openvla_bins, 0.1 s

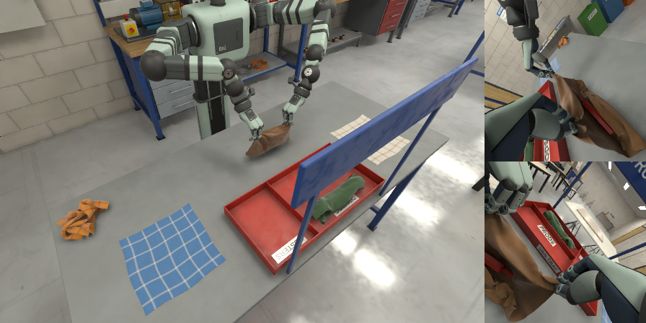R 51 -97 946, 3 67 74, 66 54 -52, 0, tips 12 33 104, 18 43 106, 4 43 106, -11 38 102. L 189 -168 1031, 1 69 72, 68 -53 50, 0, tips 13 -31 105, 18 -42 105, 6 -41 106, -10 -38 102. Base. Camera 770, -1 -69 -72

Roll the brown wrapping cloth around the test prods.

126 127 125 128 128 128 0 128 128 128 128 128 128 128 128 128 128 128 128 126 127 126 128 128 128 0 128 128 128 128 128 128 128 128 128 128 128 128 128 128 128
